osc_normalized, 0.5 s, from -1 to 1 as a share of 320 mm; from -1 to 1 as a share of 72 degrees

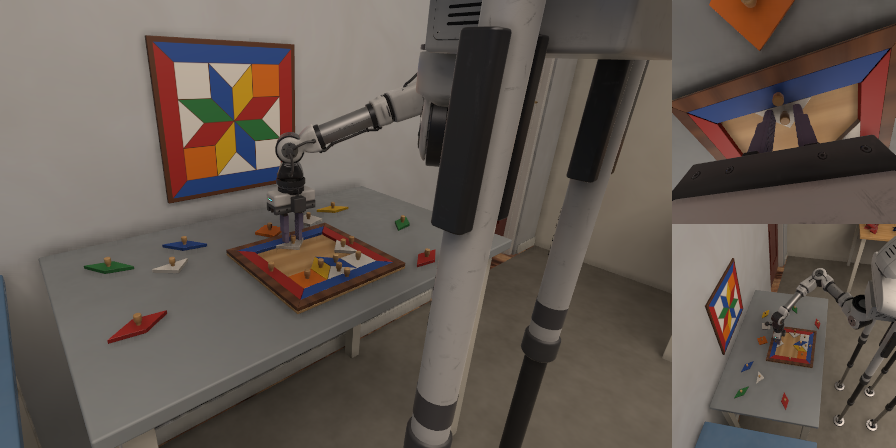R 688 -15 35, -2 0 -100, -8 -100 0, 26. Base. Camera -80 493 449, 70 -60 -38, -64 -77 3

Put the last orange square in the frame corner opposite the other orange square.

[0.000, 0.000, 0.031, 0.000, 0.000, 0.000, 0.53, 0.000, 0.000, 0.000]
